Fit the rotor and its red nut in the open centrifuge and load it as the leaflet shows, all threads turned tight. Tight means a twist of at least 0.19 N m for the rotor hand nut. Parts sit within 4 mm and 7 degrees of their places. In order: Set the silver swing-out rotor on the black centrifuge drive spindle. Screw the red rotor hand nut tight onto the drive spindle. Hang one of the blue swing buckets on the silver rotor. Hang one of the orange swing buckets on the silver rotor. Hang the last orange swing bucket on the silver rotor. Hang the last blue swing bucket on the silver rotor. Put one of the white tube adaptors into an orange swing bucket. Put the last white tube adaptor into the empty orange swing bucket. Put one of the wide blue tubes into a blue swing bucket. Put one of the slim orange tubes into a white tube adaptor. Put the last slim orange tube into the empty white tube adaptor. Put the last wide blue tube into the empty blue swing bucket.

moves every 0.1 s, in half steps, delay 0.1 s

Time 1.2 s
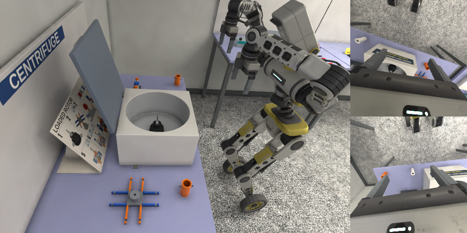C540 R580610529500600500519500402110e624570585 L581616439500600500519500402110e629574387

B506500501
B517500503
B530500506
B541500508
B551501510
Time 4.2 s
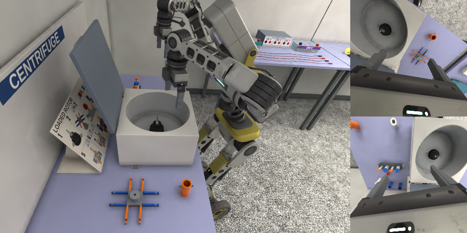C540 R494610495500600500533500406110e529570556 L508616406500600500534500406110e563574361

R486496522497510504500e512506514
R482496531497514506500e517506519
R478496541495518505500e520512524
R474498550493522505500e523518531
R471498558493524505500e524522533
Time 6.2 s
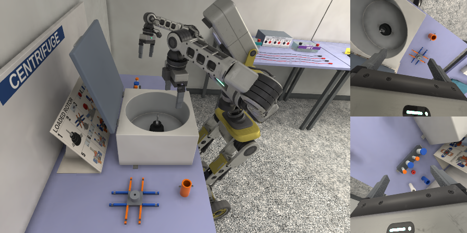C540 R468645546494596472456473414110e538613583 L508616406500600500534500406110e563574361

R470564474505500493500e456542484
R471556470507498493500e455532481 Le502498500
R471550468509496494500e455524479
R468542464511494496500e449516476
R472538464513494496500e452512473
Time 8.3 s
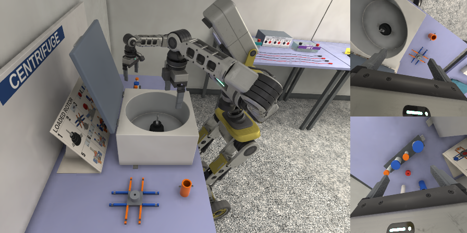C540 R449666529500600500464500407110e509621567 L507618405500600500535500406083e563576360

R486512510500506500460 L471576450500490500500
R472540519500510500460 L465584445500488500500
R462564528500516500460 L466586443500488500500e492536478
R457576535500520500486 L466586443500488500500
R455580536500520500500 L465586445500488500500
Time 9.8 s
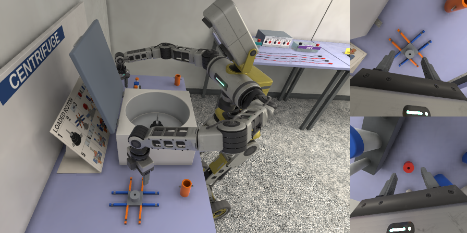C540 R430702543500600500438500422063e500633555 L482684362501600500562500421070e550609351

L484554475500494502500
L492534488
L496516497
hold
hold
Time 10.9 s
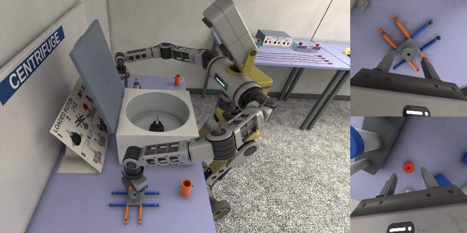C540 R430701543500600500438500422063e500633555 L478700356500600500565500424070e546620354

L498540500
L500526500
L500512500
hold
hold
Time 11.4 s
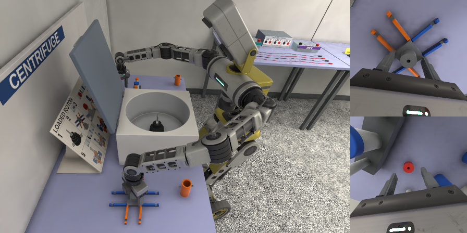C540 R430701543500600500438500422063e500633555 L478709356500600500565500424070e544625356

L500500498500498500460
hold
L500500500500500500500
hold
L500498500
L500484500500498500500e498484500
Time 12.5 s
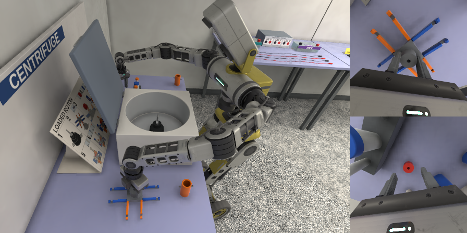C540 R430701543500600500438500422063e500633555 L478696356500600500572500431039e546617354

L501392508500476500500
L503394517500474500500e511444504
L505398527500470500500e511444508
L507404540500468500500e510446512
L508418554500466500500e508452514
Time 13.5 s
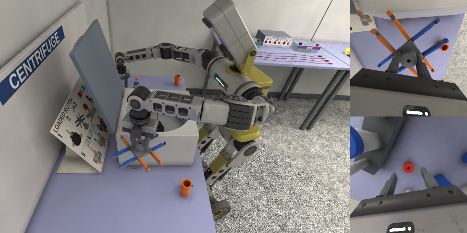C540 R430701543500600500438500422063e500633555 L482651377500600500598500482039e551591358

L516492599500464500500
L518496601500464500500
L518496601500464500500
L518494601500464500500
L518496599500464500500e482474554
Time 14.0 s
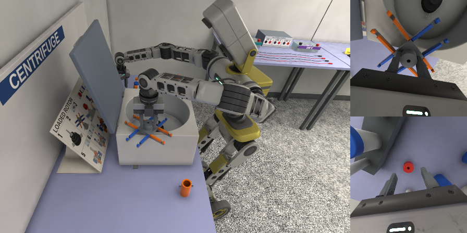C540 R430701543500600500438500422063e500633555 L487650406500600500598500519039e547582370

L518500599502462500500e481474558
L517504597502462500500e481478559
L515510592500464500500
L515522582500468500500
L514534570500470500500
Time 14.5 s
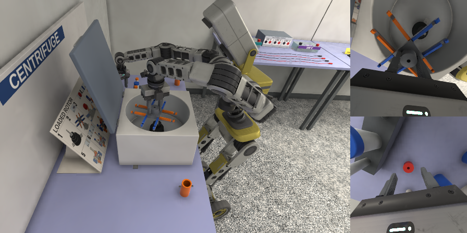C540 R430701543500600500438500422063e500633555 L492652433500600500586500551039e541577386

L510542557500474500500
L508544544500476500500
L505534527502484500500
L504522513502490500500
L501510504
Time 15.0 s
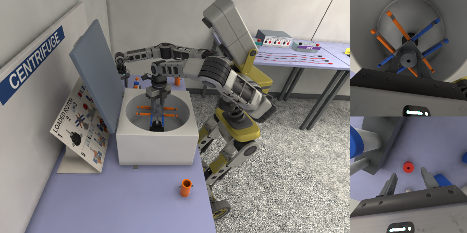C540 R430701543500600500438500422063e500633555 L494662445500600500574500567039e537580394

hold
hold
hold
L502506500
L504516503498500500500
L502522502
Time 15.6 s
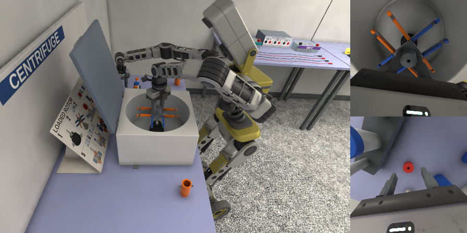C540 R430701543500600500438500422063e500633555 L494664445500600500573500568039e537580394

L500524502
L500530500
L502536500e492512509
L500536500e492512511
L500534500
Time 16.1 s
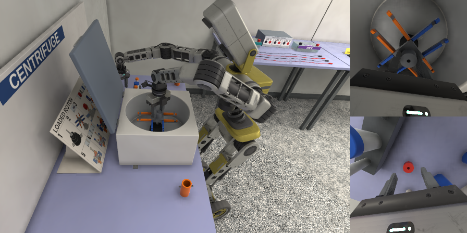C540 R430702543500600500438500422063e500633555 L494673445500600499573500568039e534584397

L500528500
L500520500
hold
L500500500
hold
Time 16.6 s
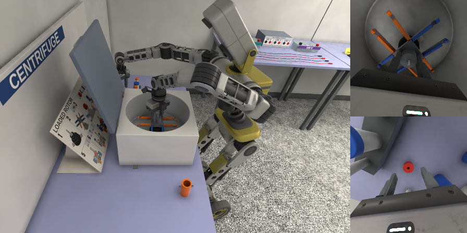C540 R430701543500600500438500422063e500633555 L494679445500600499573500568039e532586397

hold
R500512498500502500500 L500500500500500500515
R500526498
R502540498500502500500
R502546498500504500500 L502498500
R502538498 L502486500
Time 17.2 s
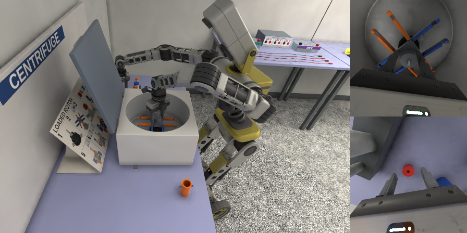C540 R431708543500600500436500423063e500635554 L494679445500600499573500568054e532586397

R500524498500502500464 L500472498
R500512500 L504466491500498500500
L510464477500494500500
R500500500 L521458455500488500500
L531450432500484500518
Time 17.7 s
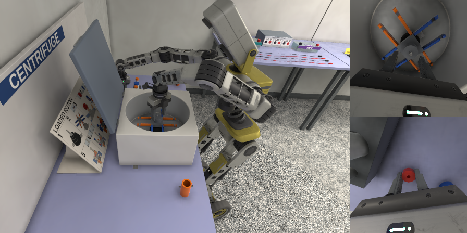C540 R431712542500600500435500424032e499638552 L496671442500600500571500570054e535582394

R500500500500500500492 L537446419500480500500
R500498500 L538446416500478500500e565458435
R500490500 L538450414500478498500e571464438
R502478498500498500500 L541456412500478498500e571476434
R509466485500492500500 L543468408500478500500e568502417
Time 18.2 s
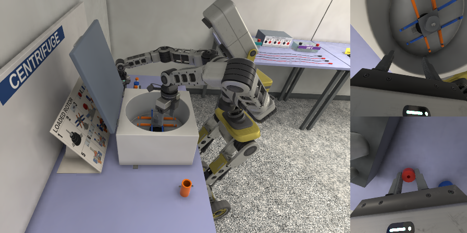C540 R431711542500600500435500424032e500637553 L506657420500600500556500583072e551571377

R518454471500484500500 L544482404498476500500e565530402
R528440456500476500500 L545498402498476498500e563550402
R537426446500468500500 L543512402500476498500e565558410
R540420440500466500500 L542528406500476500500e564570416
R540420440500464498500 L541540410498478500500e563584424
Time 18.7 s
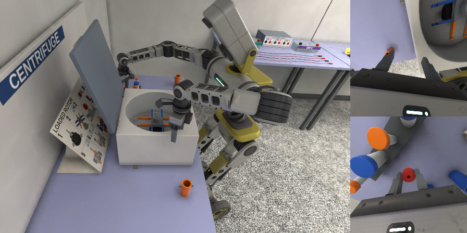C540 R438696532499600500453500412032e503631559 L518655394500600501536499593072e570580352

R540420438500464498500 L538550414498478500500e563588436
R540420438500466498500 L536558417500478500500e564584451
R540420438498466500500 L534568425500478500500e560572464
R540422438498464500500 L530576434498480500500e549570475
R540422438500464498500 L523578451498482500500e534560484
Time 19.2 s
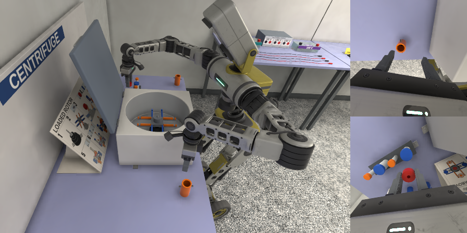C540 R450672514499600500487500401032e504624561 L528673370500600500515500599072e590606335

R542426437500464498500 L516572468500486500500e522548490
R545436433500464500500 L507554483500492500500e507530495
R546444429500464500500 L501534494500496500500
R546456425500462498500e478478467 L498516500
R549468424498462498500 L500506500500498500500
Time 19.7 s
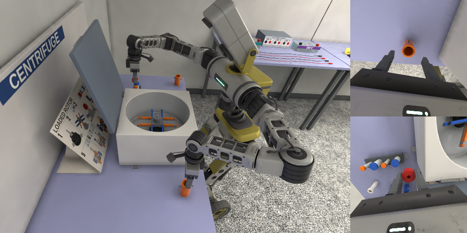C540 R462655495500600500522500402032e499618554 L530686366500600500507500600072e592613334

R553480422500464500500
R554492418500464500500
R555506415500464500500
R557516413498464498500
R557524413498464498500
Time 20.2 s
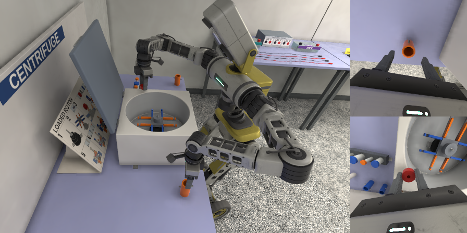C540 R475653475500600501551501414032e493617544 L531686366500600500507500600072e593613334

R556530415500464500500
R556534417500464500500e480504431
R554536418498466500500
R546532429498470500500
R537530444500476500500
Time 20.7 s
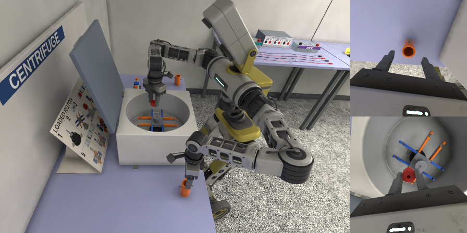C540 R490662452500600500576500435032e487619525 L531686366500600500507500600072e593613334

R523524464500484500500
R512518482498490500500
R503510494
hold
hold
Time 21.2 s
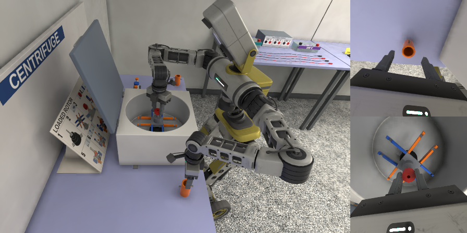C540 R494667446500600500583500444032e486622517 L530686366500600500507500600072e593613334

hold
R500506500502500500500
R500514500
R500516500
R500514500
R500512500
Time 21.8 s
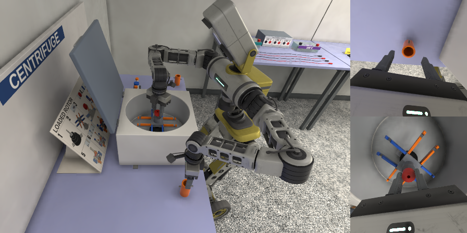C540 R494670445500600500583500444032e486623516 L530686366500600500507500600072e593613334

R500510500
hold
hold
R498502500500532500500
R498502500500566500500
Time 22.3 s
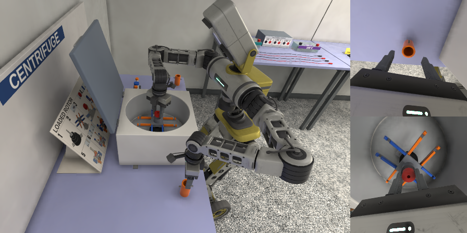C540 R494671446500600501578500437032e486624517 L531686366500600500507500600072e593613334

R498502500500590500500
R498502500500602500500
R498502500500608500500
R498502500500610500500
R498502500500612500500
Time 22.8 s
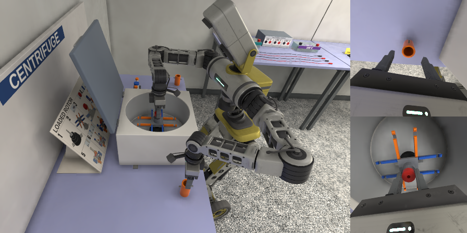C540 R495671446501600500508500400032e486624517 L531686366500600500507500600072e593613334

R498502500500610500500
R498502500500610500500
R498502500500610500500
R498502500500610500500
R498502502500612500500
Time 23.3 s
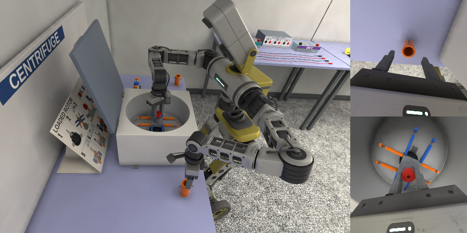C540 R494671445501600500419500441032e486624517 L531686366500600500507500600072e593613334

R498502502500612500500e500492500
R498502502500610500500
R498502500500610500500
R498502502500610500500
R500502500500610500500
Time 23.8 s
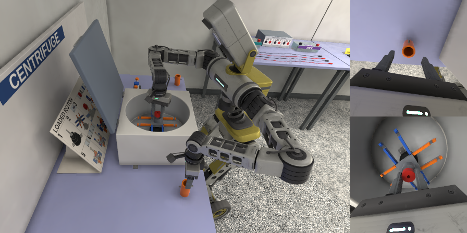C540 R494671445500600499407500538032e486624517 L531686366500600500507500600072e593613334

R500502500500610500500
R500502500500608500500
R500502500500608500500
R500502500500608500500
R500502500500610500500
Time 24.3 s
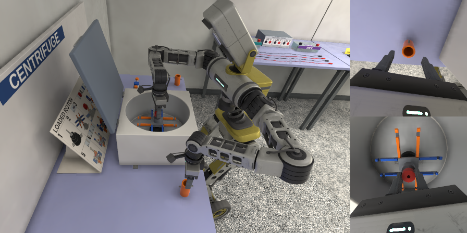C540 R494671445500600500483500599032e486624517 L531686366500600500507500600072e593613334

R500502500500610500500
R500502500500608500500
R500502500500608500500
R500502500500604500500
R500502500500574500500
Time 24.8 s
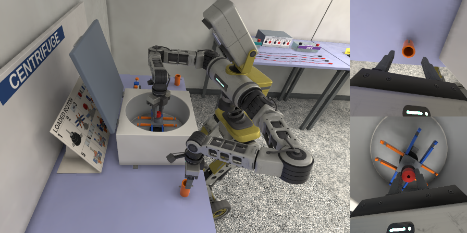C540 R494671446499600500575500567032e486624517 L531686366500600500507500600072e593613334

R498502500500540500511
R498500500500518500500
R498500500500504500500
R500498500500472500500
R500500500500438500500
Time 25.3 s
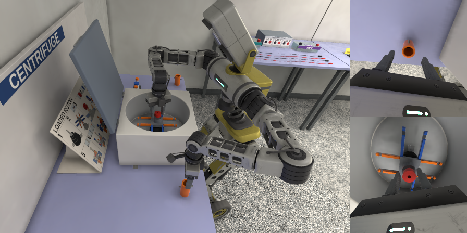C540 R494671446500600500586500550043e486624517 L531686366500600500507500600072e593613334

R500500500500412500500
R500500500500396498500
R500500500500390500500
R500500500500390500500
R500500500500390500500
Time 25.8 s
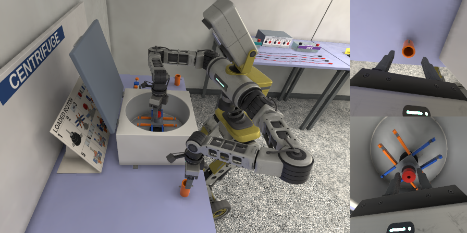C540 R494671446500600500521500598043e486625517 L530686366500600500507500600072e593613334

R500500500500390500500
R500500500500390500500e500490500
R500500500500390500500
R500500500500390500500
R500500500500390500500
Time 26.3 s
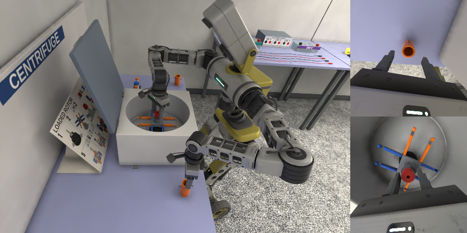C540 R494671446500600500421500561043e486624517 L531686366500600500507500600072e593613334

R500500500500390500500
R500500500500390500500
R500500500500390500500
R500500500500390500500
R500500500500390500500
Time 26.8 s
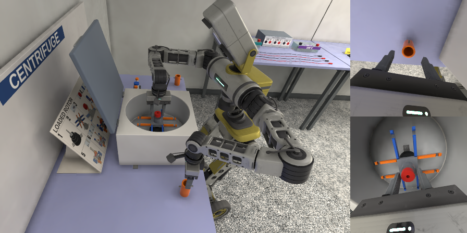C540 R494671446500600500407500464043e486624517 L531686366500600500507500600072e593613334

R500500500500390500500
R500500500500390500500
R500500500500390500500
R500500500500390500500
R500500500500390500500
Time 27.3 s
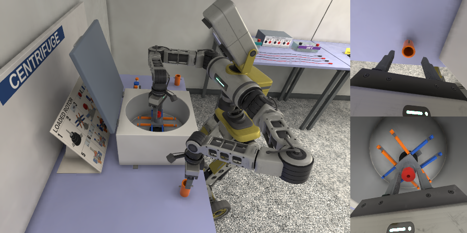C540 R494671446500600500472500404043e486624517 L530686366500600500507500600072e593613334

R500500500502390500500
R500500500502390500500
R500500500500390500500
R500500500500396500500
R500500500500426500500
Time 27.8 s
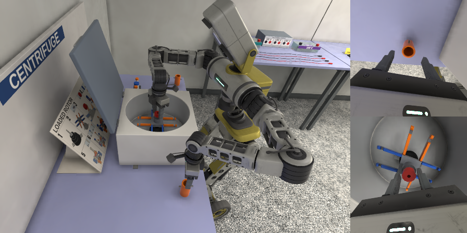C540 R494671446500600500568500426043e486624517 L531686366500600500507500600072e593613334

R500500498500460500483
R500500500500482500500
R498500502500498500500
R498500502500530500500
R498500502500562500492e500492500
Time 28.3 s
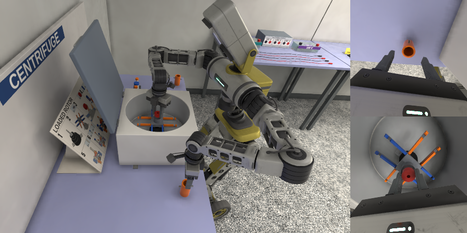C540 R494671445500600500584500446032e486625517 L531686366500600500507500600072e593613334

R498500502500588500500
R498500502500604500500
R498500502500612500500
R498500500500614500500
R498500500500612500500
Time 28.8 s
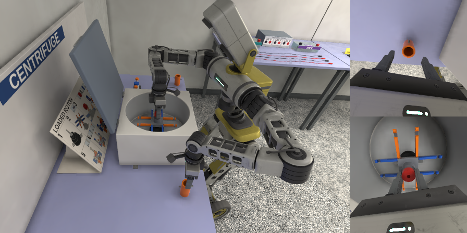C540 R494671445500600500512500401032e486624517 L531686366500600500507500600072e593613334

R498500500500612500500
R498500500500612500500
R498500500500612500500
R498500500500614500500
R498500500500614500500
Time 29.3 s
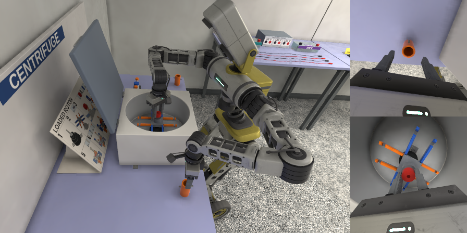C540 R494671446500600500422500438032e486624517 L531686366500600500507500600072e593613334

R498500500500612500500
R498500500500612500500
R498500500500612500500e500492502
R498500500500612500500
R496500499500614500500
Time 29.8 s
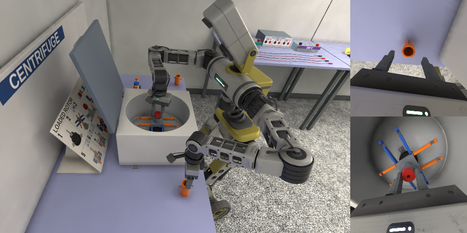C540 R494672446500600500406500534032e486624517 L531686366500600500507500600072e593613334

R496500499500614500500
R496500499500612500500
R496500499500604500500
R496500499500568500500
hold
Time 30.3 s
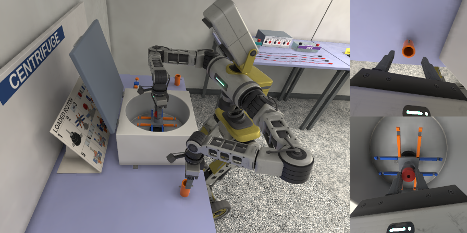C540 R495672446500600500477500597032e486624517 L531686366500600500507500600072e593613334

hold
hold
R496500499500548500500
R496500499500594502500
R496500499500612502500
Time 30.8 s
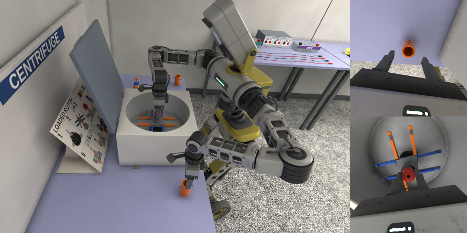C540 R495672446500600500502500600032e486624517 L531686366500600500507500600072e593613334

R496500499500612500500
R496500501500612500500
R496500501500606502500
R496500501500578502500
R496500501500544500511
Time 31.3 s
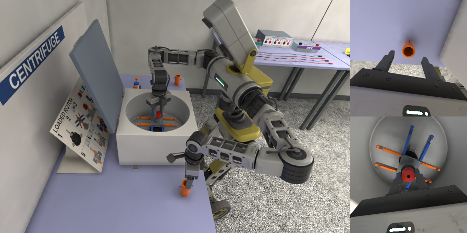C540 R494672445500600500586500551032e486625517 L531686366500600500507500600072e593613334

R496500501500522500500
R500500500500504500500
R500500500500472502500
R500500500500440502500
R500500500500416500500
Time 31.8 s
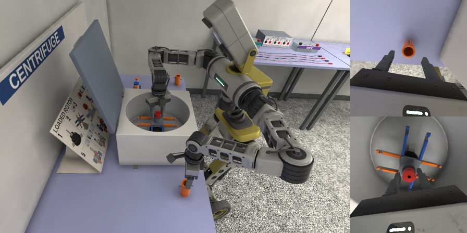C540 R494672446500600500579500562043e486625517 L530686366500600500507500600072e593613334

R500500500500400500500
R500500500500394500500
R500500500500392500500
R500500500500392500500
R500500500500392500500
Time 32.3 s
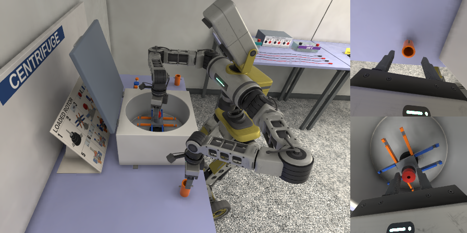C540 R494672446500600500504500600043e486625517 L531686366500600500507500600072e593613334

R500500500500392500500
R500500500500394500500e500494502
R500500500500394500500
R500500500500392500500
R500500500500392500500
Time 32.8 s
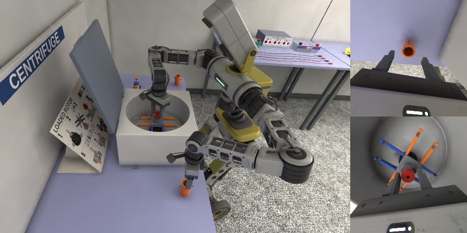C540 R494672446500600500418500557043e486624517 L531686366500600500507500600072e593613334

R500500500500392500500
R500500500500392500500
R500500500500394500500
R500500500500394500500
R500500500500392500500
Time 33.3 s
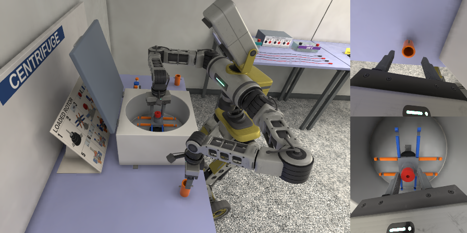C540 R494672446500600500408500462043e486624517 L531686366500600500507500600072e593613334

R500500500500392500500
R500500500500392500500
R500500500500392500500
R500500500500394500500
R500500500500394500500
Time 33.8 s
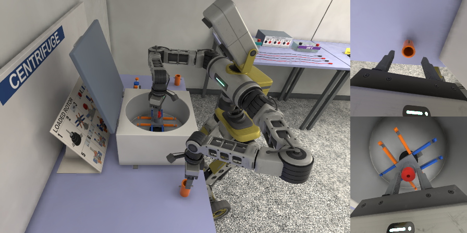C540 R494672446500600500492500400043e486624517 L531686366500600500507500600072e592613334

R500500500500398500500
R500500500500428500500
R500500500500460500483
R500500500500482498500
R500500500500496498500
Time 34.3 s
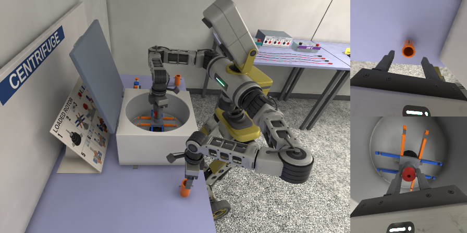C540 R494672445500600500547500412032e486625517 L531686366500600500507500600072e592613334

R500500502500528500500
R500500502500562500500e500492500
R500500502500588500492
R500500500500602500500
R500500500500606500500
